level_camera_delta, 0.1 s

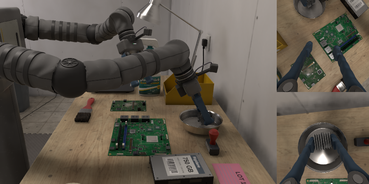R 233 390 773, 47 88 4, 7 0 -100, 43. L 14 294 875, 31 86 -41, -70 -9 -71, 62. Camera 440, 0 36 93, 100 0 0

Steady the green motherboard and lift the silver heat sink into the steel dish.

R499499500500500500490 L500500500500500500500
